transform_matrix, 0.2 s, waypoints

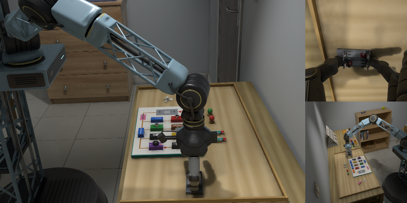R 684 -524 43, 1 2 -100, 12 99 2, 61, tips 0 -44 176, 30 114 166, 0 40 178, -30 116 164. Base. Camera 578 -1379 708, -1 90 -43, 100 -2 -6
matrix: -0.993 0.120 0.007 0.684 0.120 0.993 0.021 -0.524 -0.004 0.022 -1.000 0.043; gripper: 0.061; thumb: 0.000 -0.044 0.176; index: 0.030 0.114 0.166; middle: 0.000 0.040 0.178; ring: -0.030 0.116 0.164
base: 0.000 0.000 0.000

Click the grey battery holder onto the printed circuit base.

matrix: -0.993 0.120 0.007 0.682 0.120 0.993 0.022 -0.514 -0.004 0.023 -1.000 0.076; gripper: 0.047; thumb: 0.000 -0.031 0.174; index: 0.030 0.102 0.174; middle: 0.000 0.023 0.174; ring: -0.030 0.103 0.172
base: 0.001 0.000 0.000
